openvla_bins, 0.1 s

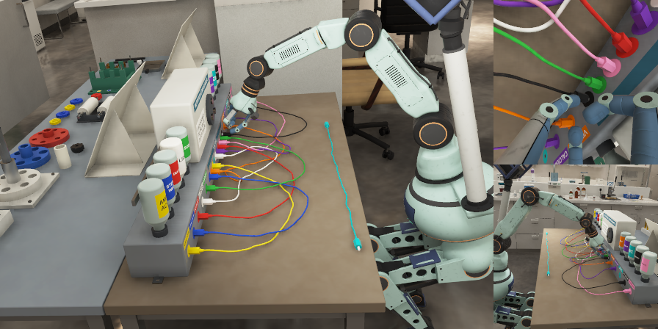R -52 -124 1744, -39 79 47, -92 -38 -12, 10, tips 0 -1 147, 16 9 109, -17 10 108. Base. Camera 767, -9 -88 -47

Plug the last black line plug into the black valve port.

126 127 129 128 128 128 18 128 128 128 128 128 128 128 128 128 128 128 128
